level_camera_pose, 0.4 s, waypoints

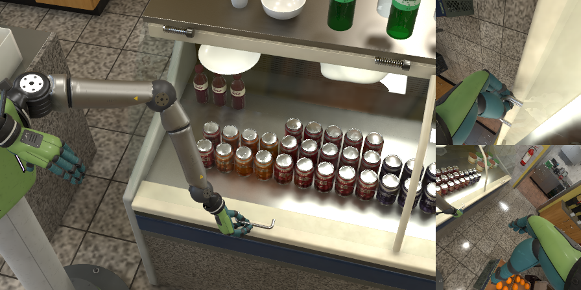R -413 1045 787, 0 100 0, 99 0 -10, 96, tips 15 -12 123, 21 106 124, 4 106 125, -13 107 122, -28 104 102. L -6 1728 1053, 83 50 27, 20 -71 68, 0, tips 14 -45 122, 22 -48 125, 3 -49 125, -13 -54 122, -27 -49 110. Camera 2437, -4 78 62, 100 6 0
R397761447500600500599500490096t500500500i500500500m500500500r500500500l500500500 L499932513583550527520429568000t500500500i500500500m500500500r500500500l500500500

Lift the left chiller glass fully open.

L498932513582549528520429568000t507467480i496522488m502510494r502506498
